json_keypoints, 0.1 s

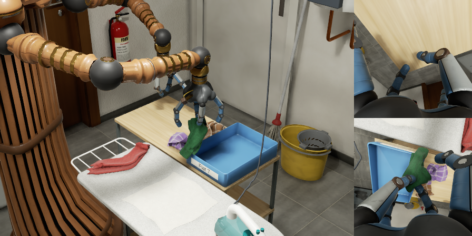R 722 44 1078, -1 0 -100, -52 85 0, 4, tips 0 -3 179, 80 0 179, -4 20 176, -80 0 179. L 417 412 979, 0 0 -100, -15 -99 0, 34, tips 0 27 179, 146 0 157, 0 -27 179, -146 0 158. Base. Camera 1269 -1575 2124, -32 80 -52, 93 36 -2
{"right": {"points": [722.5, 44.0, 1197.8, 728.0, 33.6, 1077.7, 715.4, 54.2, 1077.8], "thumb": [0.0, -3.4, 178.8], "index": [80.2, 0.0, 178.9], "middle": [-3.6, 20.4, 176.4], "ring": [-79.7, 0.0, 178.8]}, "left": {"points": [416.8, 411.5, 1098.8, 412.6, 385.3, 978.7, 420.8, 438.6, 978.9], "thumb": [0.0, 26.7, 178.7], "index": [146.0, 0.0, 157.5], "middle": [-0.3, -26.8, 179.3], "ring": [-145.7, 0.0, 157.7]}, "base": [0.0, 0.0, 0.000]}

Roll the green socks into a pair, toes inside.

{"right": {"points": [749.2, 58.2, 1189.7, 755.6, 50.7, 1069.7, 742.9, 66.1, 1069.7], "thumb": [0.0, 19.8, 161.6], "index": [80.0, 0.0, 178.9], "middle": [0.3, -8.6, 157.5], "ring": [-79.4, 0.0, 178.8]}, "left": {"points": [416.6, 411.4, 1098.9, 412.4, 385.0, 978.8, 420.7, 438.7, 979.0], "index": [146.4, 0.0, 157.4], "middle": [-0.3, -26.7, 179.3], "ring": [-146.0, 0.0, 157.4]}, "base": [0.2, -0.1, 0.000]}
